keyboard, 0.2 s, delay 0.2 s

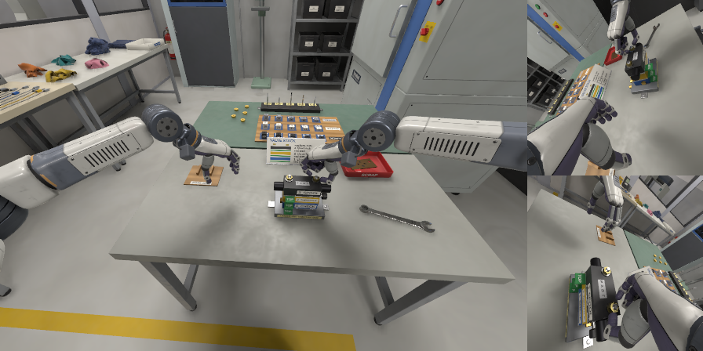R 158 413 428, 0 100 0, -78 0 63, 14, tips 17 26 106, 17 68 108, 7 44 74, -10 40 66, -21 39 59. L -125 404 439, 0 100 0, -85 1 -53, 71, tips 15 -4 125, 21 -89 126, 4 -89 126, -12 -90 122, -28 -92 108. Base. Head -2 43. Camera 533, 0 68 73, 100 0 0

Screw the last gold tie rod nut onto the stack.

R> a1 q19
